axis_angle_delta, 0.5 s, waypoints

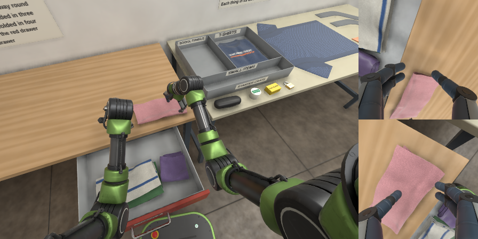R 675 -89 865, 17 3 -99, -71 -69 -14, 67, tips 0 -43 145, 12 42 147, -12 42 146. L 589 161 901, 20 4 -98, 86 47 19, 53, tips 0 36 145, 12 -34 146, -12 -34 147. Base. Head -10 55. Camera 105 -13 1552, 56 -10 -82, -17 -99 0

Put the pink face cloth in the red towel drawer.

right position: 2.3 5.9 0.2; rotation: -0.13 0.15 0.98 37.7; gripper: 6.8; thumb: 0.0 0.0 0.0; index: 0.0 0.1 0.0; middle: 0.0 0.0 0.0
left position: -8.3 18.3 3.0; rotation: -0.19 0.12 0.97 25.1; gripper: 5.3; thumb: 0.0 0.1 0.0; index: 0.0 -0.1 0.0; middle: 0.0 0.0 0.0
base: 0.0 0.0 0.0
head: 0.0 0.1
